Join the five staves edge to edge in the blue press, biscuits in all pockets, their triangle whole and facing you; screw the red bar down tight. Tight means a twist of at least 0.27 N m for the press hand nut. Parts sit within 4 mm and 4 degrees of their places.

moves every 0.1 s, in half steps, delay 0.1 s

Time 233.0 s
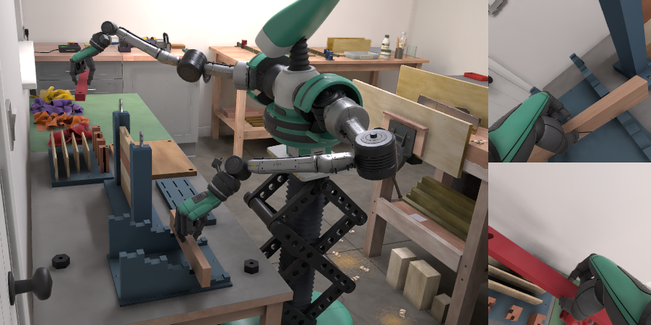C521 R357607713499600499403499476015t515525624i515566625m507545563r490543556l478542551e458587715 L476662530493600497592508538005t515469624i516440625m506456570r490460562l479461556e583594520

L501458502m500500497r500500497l500500498
L500450509m500500497r500500497l500500498
L497448526
L488448550m500500497r499499498l500499498
L480448575
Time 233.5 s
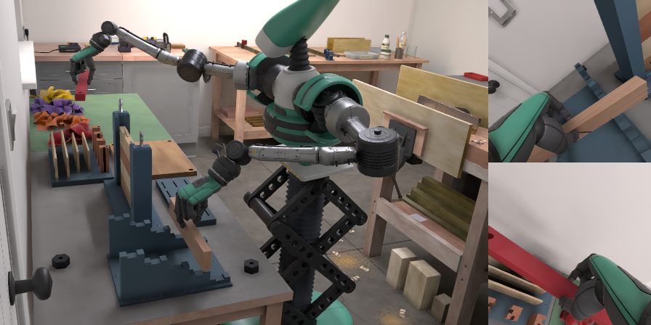C521 R357607713499600499403499476015t515525624i515566625m507545563r490543556l478542551e458587715 L476651533493600497592508538005t515468624i516440625m507456566r491460558l479460553e584593520

L474448591503500501500e446506492
L472448597m500499499r500498499l500499499e431508494
L470448598500498500500e416506495
L468450598
L464450598
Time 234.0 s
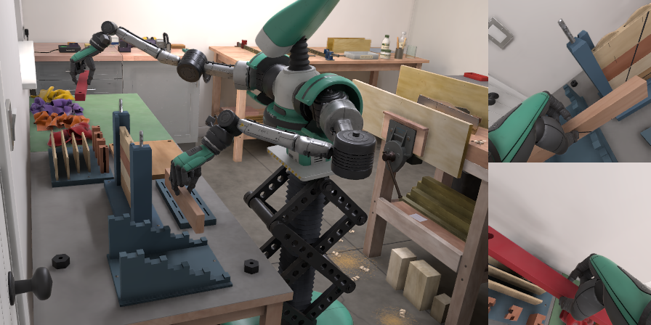C521 R357607713499600499403499476015t515525624i515566625m507545563r490543556l478542551e458587715 L469639555492600497592508539006t515468624i516440625m507455563r490458556l478459551e570595519

L461450597
L459452596500498500500
L458452594
L452450593501498502500e389486545
L452452591e395478553
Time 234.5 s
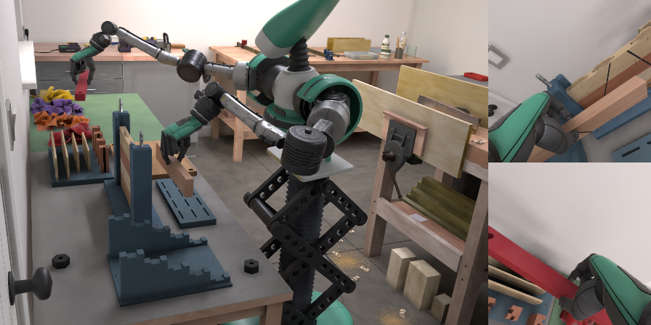C521 R357607713499600499403499476015t515525624i515566625m507545563r490543556l478542551e458587715 L458627579493600497591508540006t515468624i516440625m507455563r490458556l478459551e542596524

L449452590500498500500e399474562
L449452590500498500500e403476571
L445450590e412472576
L446454584501498502500e423472577
L448456577e436470576
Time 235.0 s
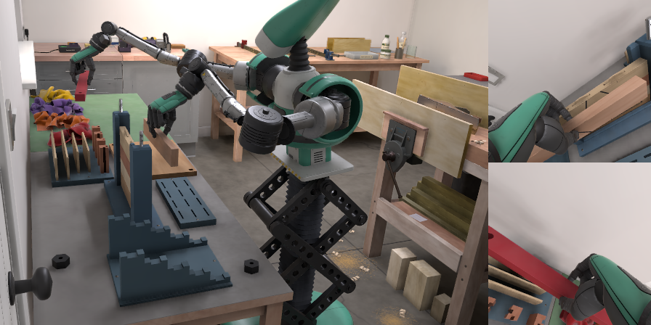C521 R357607713499600499403499476015t515525624i515566625m507545563r490543556l478542551e458587715 L443615604493600497591508541006t515468624i516440625m507455563r490458556l478459551e513588544

L457464560500498500500
L468478535
L480488514
hold
hold
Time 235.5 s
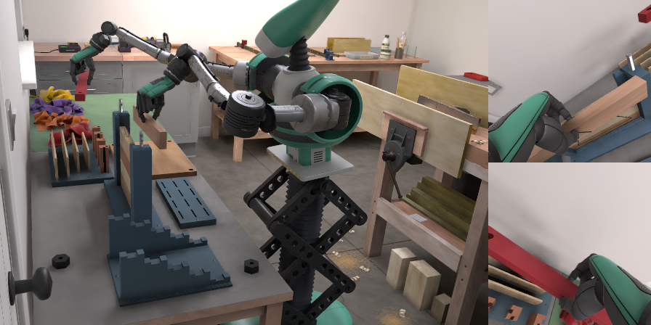C521 R356607713499600499403499476015t515525624i515566625m507545563r490543556l478542551e458587715 L436610612493600496590508542006t515468624i516440625m507455563r490458556l478459551e506585554

hold
hold
hold
hold
hold
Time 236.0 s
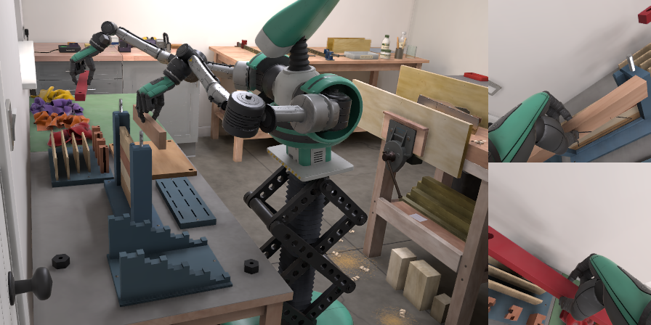C521 R357607713499600499403499476015t515525624i515566625m507545563r490543556l478542551e458587715 L436610612493600497590508542006t515468624i516440625m507455563r490458556l478459551e506585554

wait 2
L497498499501500497500
L492498497
L484498494501500497500
L478498490
L474500492
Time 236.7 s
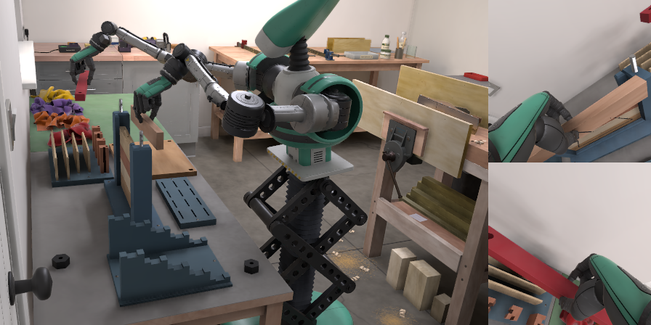C521 R357607713499600499403499476015t515525624i515566625m507545563r490543556l478542551e458587715 L433610611495600497590506542006t515468624i516440625m507455563r490458556l478459551e506585555

L476500496
L478500495500502500500
L478498490500504500500
L476500487501506502500
L476502487501506502500
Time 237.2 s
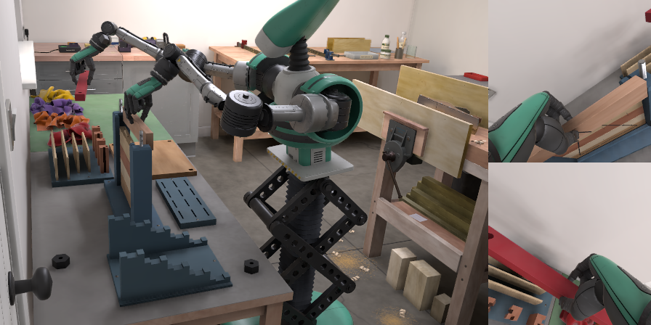C521 R357607713499600499403499476015t515525624i515566625m507545563r490543556l478542551e458587715 L427611610495600497591505541006t515468624i516440625m507455563r490458556l478459551e505585556

L479502488
L482502491500504500500
L491506495
L497508499
L499512498
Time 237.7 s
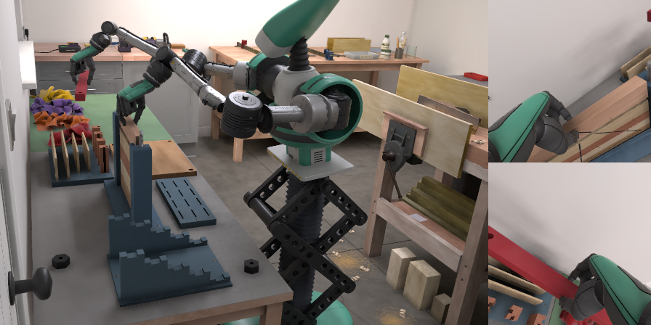C521 R357607713499600499403499476015t515525624i515566625m507545563r490543556l478542551e458587715 L423612608495600498593505537006t515468624i516440625m507455563r490458556l478459551e505586557

L499516498
L501520497
L501522497
L501522497e504504494
L503522497
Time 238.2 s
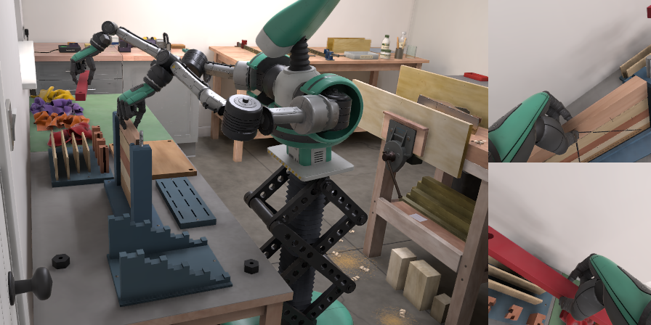C521 R357607713499600499403499476015t515525624i515566625m507545563r490543556l478542551e458587715 L423615608494600498593506537006t515468624i516440625m507455563r490458556l478459551e505588556

hold
hold
hold
R507494486 L502506499t503480493i504521492
R517490470 L500500500500500500500t501500500i500501500
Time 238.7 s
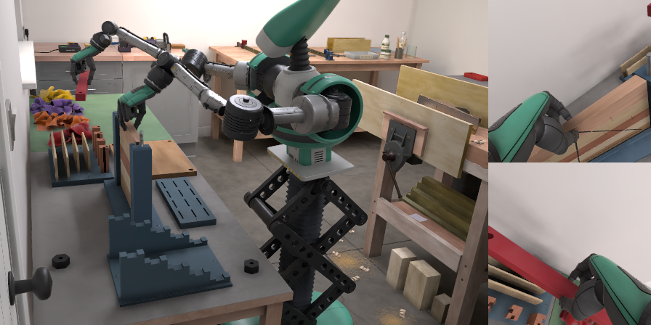C521 R357607713499600499403499476015t515525624i515566625m507545563r490543556l478542551e458587715 L423616608494600498593506537006t515468624i516440625m507455563r490458556l478459551e505588555

R533484447 L501498502t500501500i499499500
R547478430500498500500 L501494502t499501500i498498500
R557474414 L503480501t500500499
R561472408499496498500e506526508 L502464499t500499499
R562472405 L504444498t500505500i500494500m500500502r500501502l500501501
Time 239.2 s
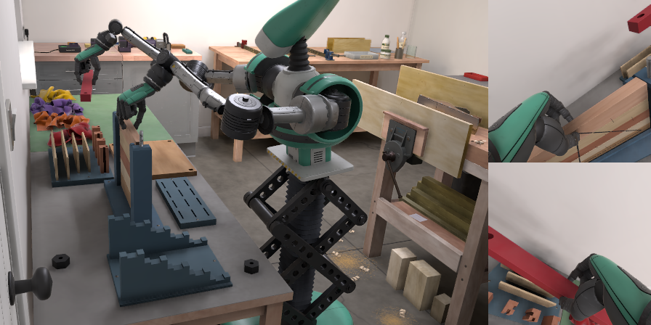C521 R366603697499600499403498475015t515525624i515566625m507545563r490543556l478542551e460597720 L423613608494600498593506537010t515471624i515437626m507455563r490458556l478459551e505587556

R562472405499496498500 L506432495t500511500i500489499m500502504r500501504l500501503
R561472403 L517422485500502500500t500515501i500484500m500501507l500501503
R561474403498496501500 L534424469r500501506l501501505e518468476
R561472403500496500500 L554448446502504499500m499500506e538482445
R563474403499496498500 L571478430504506498500r500501505l500500503
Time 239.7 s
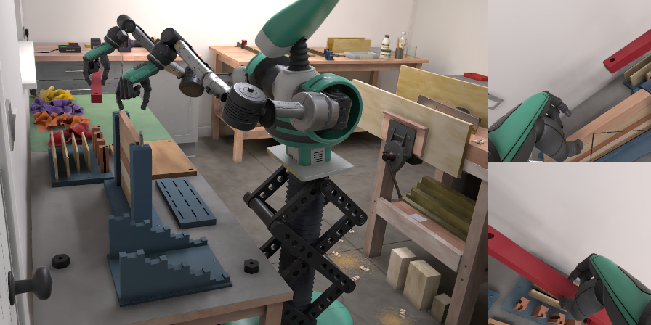C521 R381597673498600499404498472015t515525624i515566625m507545563r490543556l478542551e460601718 L427597604494600498593506537032t515486625i515421626m507456570r490459562l479460556e506580555

R562474401499496498500 L582512420504508498500m500500503r500500502l500500502
R562476401499496498500 L584530419504508498500r500500502l500500502
R561476403500496500500 L581544423503508497500
R562478405500494500500 L578550426503508497500e596536427
R562482405 L577556429501508497500e604532434
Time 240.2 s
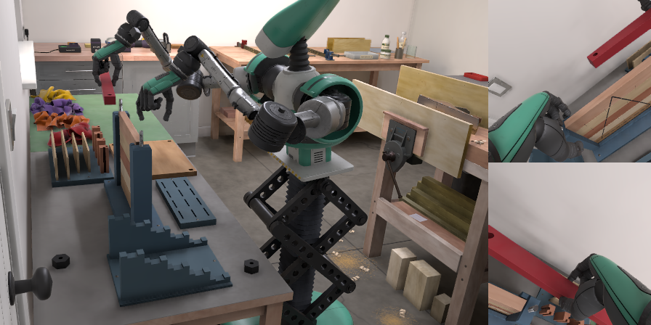C521 R396592649499600499405499469015t515525624i515566625m507545563r490543556l478542551e458602707 L446601585495600501595505531034t515487625i515420626m506456574r490460566l478460559e523586534

R562482405499496498500 L578558431501508497500e614530441
R563486403499496498500e495486443 L579562433501508497500
R563488403499494498500e495470456 L577562433501508497500
R561494403e497460466 L576564436501508497500
R561502408502496499500e499468461 L577564438501506497500
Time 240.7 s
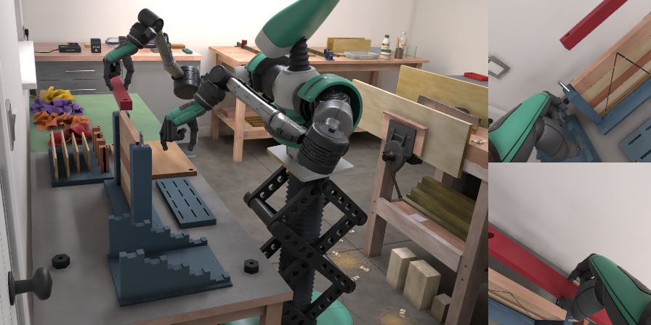C521 R411589624500600498406500465015t515525624i515566625m507545563r490543556l478542551e456598694 L466617568496600503597503524034t515487625i515420626m506456574r490460566l478460559e552593521

R555514415499496498500t504540482e503490454 L577564438501506497500
R547528430499496498500 L578568440501508497500
R526532457 L578566440499508498500
R511532482 L578568444499508498500
R504520498 L579568446499506498500
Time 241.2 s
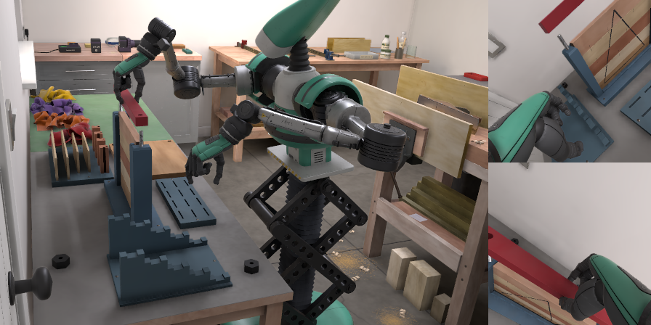C521 R422595607501600499407500463015t515526624i515566625m507545563r490543556l478542551e457596685 L485633552498600503598501517034t515487625i515420626m506456574r490460566l478460559e585589521

L579568446499506498500
L579570448499508498500
L578574449497508499500
L577576451497508499500e551470538
L574578455497506499500
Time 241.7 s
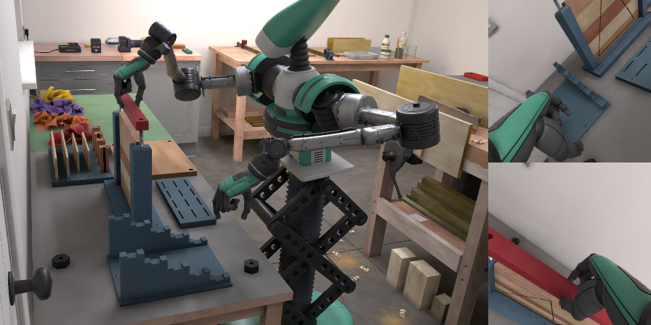C521 R422597607501600498407500463015t515526624i515566625m507545563r490543556l478542551e457598685 L504651539499600502599500511034t515487625i515420626m506456574r490460566l478460559e608578531

L566578461497506499500
L554578469497506497500
L534562482
L516544492
L504522498
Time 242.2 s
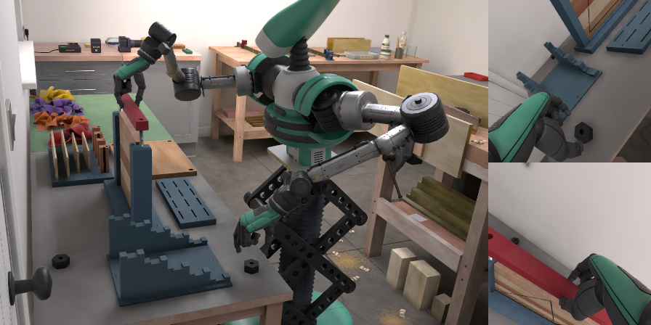C521 R422597607501600498407500463015t515526624i515566625m507545563r490543556l478542551e457598685 L517669532501600500600499506034t515487625i515420626m506456574r490460566l478460559e612575535

hold
R501496502
hold
hold
hold
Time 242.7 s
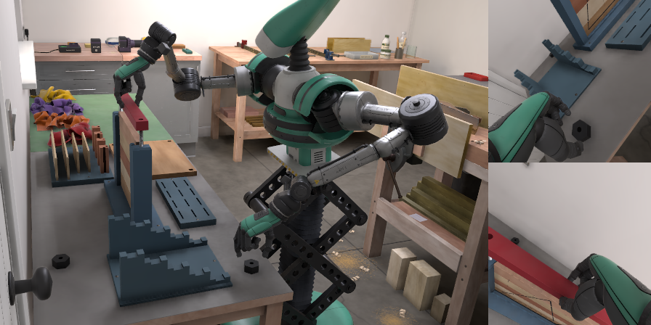C521 R422596607501600498407500463015t515526624i515566625m507545563r490543556l478542551e457598685 L518671531501600500600499506034t515487625i515420626m506456574r490460566l478460559e611575534

hold
R499498503
L498500501
hold
R502498499
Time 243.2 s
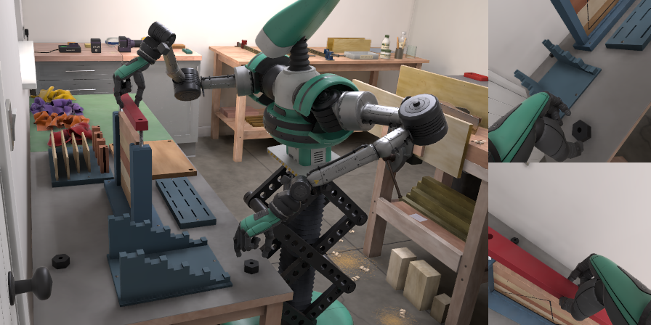C521 R422597608501600498407500463015t515526624i515566625m507545563r490543556l478542551e457598685 L517671532501600500600499506034t515487625i515420626m506456574r490460566l478460559e611576534

hold
hold
R502502504
R504506505498500501500
R503508505
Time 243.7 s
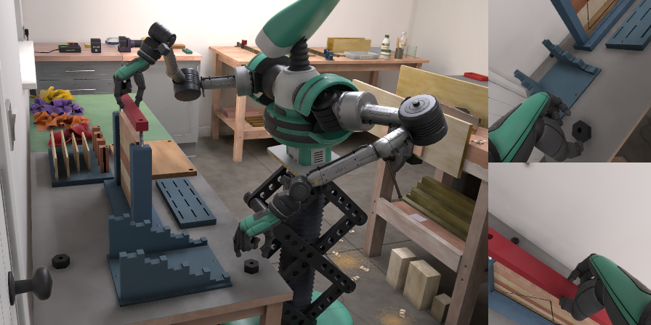C521 R422597608501600498407500463015t515526624i515566625m507545563r490543556l478542551e457598685 L517671531501600500600499506034t515487625i515420626m506456574r490460566l478460559e611576534

R503508501
R500510500
R500514500
R501520502
R501524502
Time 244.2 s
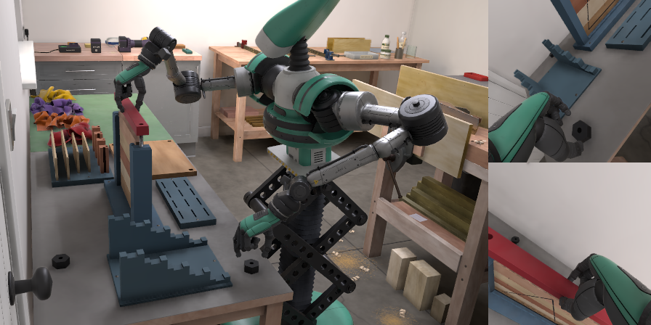C521 R422601608501600498407500463015t515526624i515566625m507545563r490543556l478542551e457601687 L517671532501600500600499506034t515487625i515420626m506456574r490460566l478460559e611576534

R501528502
R501526502
R502522499
R502516499
hold
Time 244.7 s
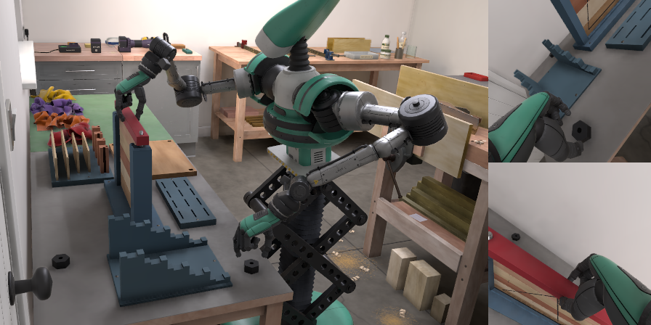C521 R422608608501600498407500463015t515525624i515566625m507545563r490543556l478542551e458605689 L517671532501600500600499506034t515487625i515420626m506456574r490460566l478460559e611576534

hold
hold
hold
Rt502521494i504479493 L500508500
R503500501t500501500i500499500 L500518500502502499500
R502498499t500499500i500501500 L500530500
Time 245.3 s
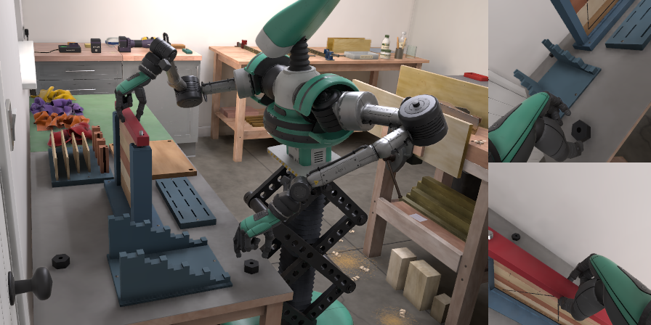C521 R423608608501600497407500463016t515525624i515566625m507545563r490543556l478542551e458605689 L518672532501600500600499506034t515487625i515420626m506456574r490460566l478460559e611576533

R502494499t500499500i500501500 L502534499
R500482500t500499500i500501500 L500530500
R501466502t500498500i500502500 L500522500t500497500i500503500
R499450503t500493499i500508499m500499504r500499502l500499503 L501512502t500495500i500505500
R496442511t500491500i500510500m500498507r500498506 Lt500495500i500505500
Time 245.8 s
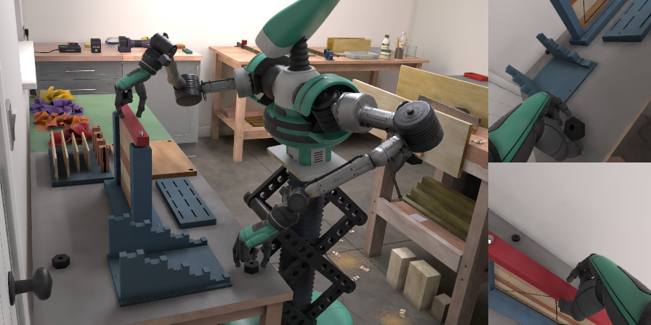C521 R423603608501600498407500463021t515522624i515570626m507545563r490543556l478542551e457604688 L517679532501600501600499505032t515486625i515422626m506456574r490460566l478460559e608579531

R486444535t500494500i500507500m500498507r500499505l501498506 Lt500496500i500505500
R473454565t500498500m500500506l500499503e492468550 Lt500496500i500506500
R462470590m500500505r500500502l500500503e493472580 Lt500496500i500506500
R458482603r500500502l500500502e499486589 Lt500496500i500506500
R457494606r500500502 Lt500499500i500502500
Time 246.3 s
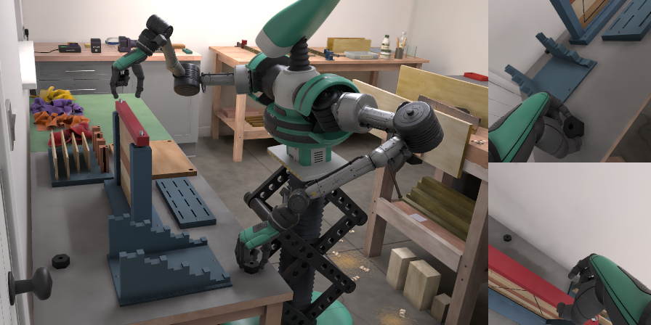C521 R417592622501600498407500463031t515515624i515578625m507543573r490541562l478540557e456596695 L518679532501600501600499505022t515480625i515430626m507456574r490460566l478460559e608579531

R456498604r500500502l501500501 Lt500492498i501509498m500500499r500500499
R458504603l501500501 Lt501483496i502516495m500500497r500500497l500500498
R458506605r500500502 Lt502477494i503521493l501500497
R458510605r500499501l500499501 Lm500500497r500500497
R457512606r500499501 L500496500i503521493m500500497r500500497l501499498
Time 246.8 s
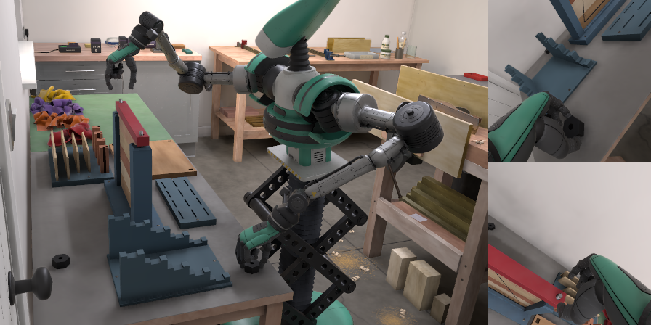C521 R407593648501600498407500463031t515515624i515578625m507543574r490541565l479540559e459598715 L518680532501600501600499505019t515478624i515432625m507456571r490460563l479460557e608579531

R458514605 L500484500m500500497r500500497l500500498
R458516605e530502565 L500466500m500500497r500500497l500500498
R460516604 L500442500e523476520
R460516604 L500424500t502477494i503521494m500500497r500499497l500499498
R463518596 L500412500
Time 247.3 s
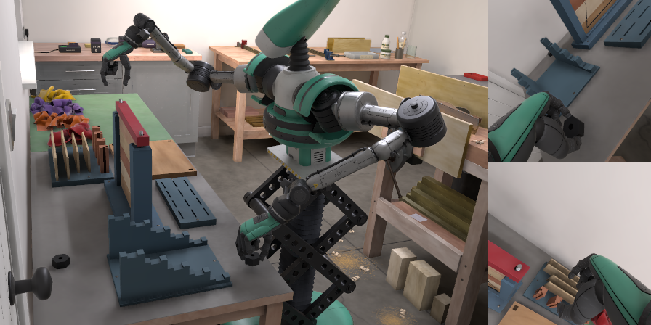C521 R396597674501600498407500463031t515515624i515578625m507543574r490540566l478539559e465599730 L518671531501600501600499506019t515478624i515432625m507456567r490460559l479460554e610576533

R465516587 L500412500m500500497l500499498
R473514565 L500430500t502478494m500499498r499499498l500499498
R483508543 L501454502
R491504519 L500478500
R498500505 Lm500500499r500498499
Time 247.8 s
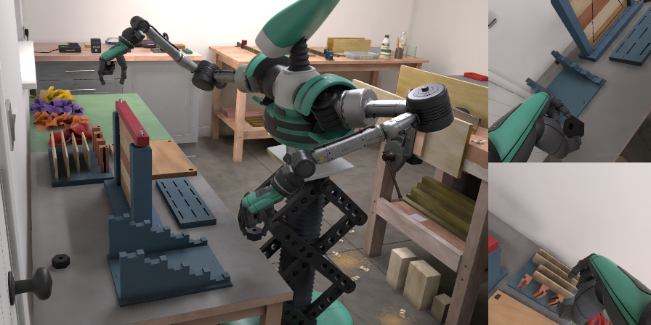C521 R390600692501600498407500463031t515515624i515578625m507543574r490540566l478539559e470600738 L518654532501600501600499505019t515478624i516432626m507455563r490458556l478458551e617570540

L499498498
hold
hold
B501499495
B502497482
B504495464
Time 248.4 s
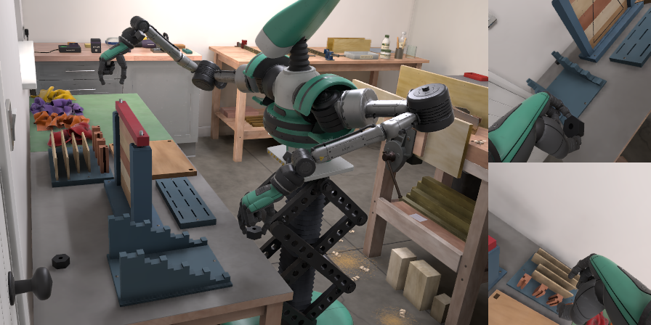C521 R390600692501600498407500463031t515515624i515578625m507543574r490540566l478539559e470600738 L517654532501600501600499505019t515478624i516432626m507455562r490457556l478458551e616570540

R497502503498498501500 B506493447
B507491436
R499502503 B508490432
B507490436
B506492446
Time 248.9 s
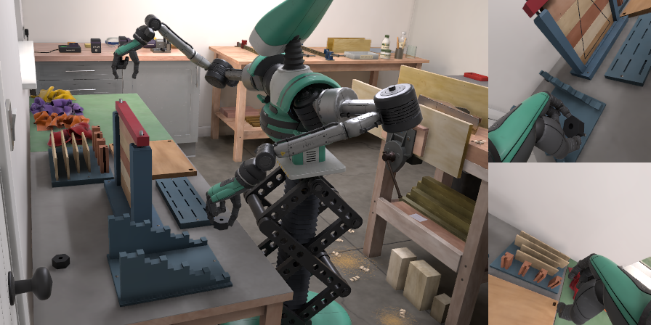C521 R396600724500600498402499479031t515515624i515578625m507543574r490540566l478539559e484600755 L493654544501600501599499487019t515478624i516432626m507455562r490457556l478458551e592570534

B504494462
B502497481
hold
hold
hold
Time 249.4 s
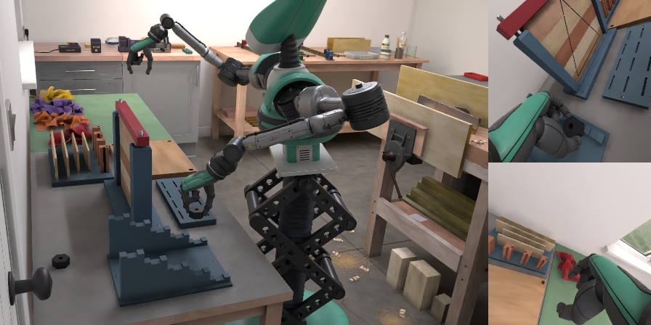C521 R404600744499600497400499491031t515515624i515578625m507543574r490540566l478539559e495600765 L479654554502600500597498476019t515478624i516432626m507455562r490457556l478458551e576570533

hold
hold
L496488500500494500500
L491476495500488500500
L483458492500480500500
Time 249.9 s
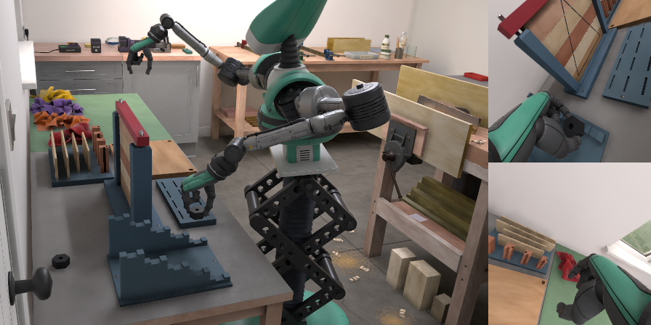C521 R404600744499600497400499491031t515515624i515578625m507543574r490540566l478539559e495600765 L479654554502600501597499477019t515478624i516432626m507455562r490457556l478458551e577569533

L477444493500472500500
L473432495500466500500
L470428496500464500500
L468428497500464500500
L468430497500462500500
